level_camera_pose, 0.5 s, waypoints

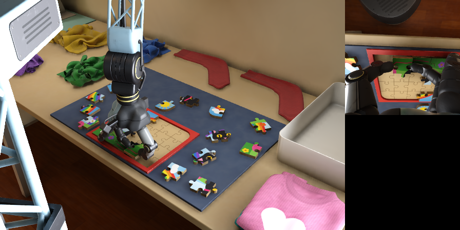R -142 735 902, 0 100 3, -73 -2 68, 41, tips 0 -34 158, 30 116 165, 0 30 160, -30 115 165. Camera 1520, -2 56 83, 100 4 0
R464684475500600503427498568041t500500500i500500500m500500500r500500500

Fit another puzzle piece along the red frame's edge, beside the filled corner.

R464684475500600503427498568048t500497500i500507494m500504500r500508494
